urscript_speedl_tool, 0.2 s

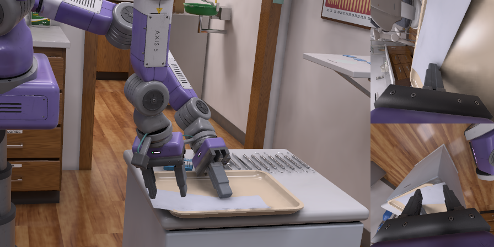R 5 455 1137, 25 94 24, -96 22 15, 53. L 137 508 1283, 38 61 -70, -29 79 53, 0. Camera 1308, 2 26 96, 100 -9 0

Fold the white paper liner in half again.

speedl(in_tool([-0.007, 0.102, -0.011, 0.51, 0.10, -0.81]), a=5) # right
rq_move(112) # right
speedl(in_tool([0.000, 0.000, 0.000, 0.00, 0.00, 0.00]), a=5) # left
rq_move(254) # left
